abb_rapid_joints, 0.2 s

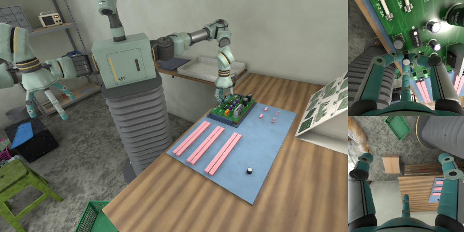R joints 110 58 -75 122 -119 143 103, 354 -283 318, 0 0 -100, 0 100 0, 142, tips 0 -82 147, 71 41 147, -71 41 147. L joints 70 107 -88 133 -123 85 46, 223 474 69, 2 -1 -100, 73 68 1, 12, tips 0 15 146, 12 -7 145, -11 -7 146. Torso joints 338. Base. Camera 996 19 624, -79 16 -59, 28 95 -12
T_ROB_R: MoveAbsJ [110.2,58.4,-75.1,121.8,-118.9,143.3,103.5], vmax, fine, tool0;
T_ROB_R: g_MoveTo 142.1;
T_ROB_R: Set_thumb [0.0,-81.8,146.7];
T_ROB_R: Set_index [70.7,40.8,146.7];
T_ROB_R: Set_middle [-70.7,40.8,146.7];
T_ROB_L: MoveAbsJ [69.8,106.9,-88.3,133.3,-122.6,85.0,46.1], vmax, fine, tool0;
T_ROB_L: g_MoveTo 11.8;
T_ROB_L: Set_thumb [0.0,14.6,145.5];
T_ROB_L: Set_index [12.2,-7.0,145.0];
T_ROB_L: Set_middle [-11.2,-6.9,145.6];
Set_torso [337.9];
Set_base [0.0,0.0,0.0];

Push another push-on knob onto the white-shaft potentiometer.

T_ROB_R: MoveAbsJ [110.3,58.3,-75.1,121.7,-118.9,143.4,103.5], vmax, fine, tool0;
T_ROB_L: MoveAbsJ [69.6,106.5,-89.0,132.9,-122.7,84.4,46.3], vmax, fine, tool0;
T_ROB_L: g_MoveTo 0.0;
T_ROB_L: Set_thumb [0.0,6.6,142.5];
T_ROB_L: Set_index [3.2,-1.9,141.0];
T_ROB_L: Set_middle [-1.2,-0.9,140.6];
Set_base [0.2,0.0,0.0];
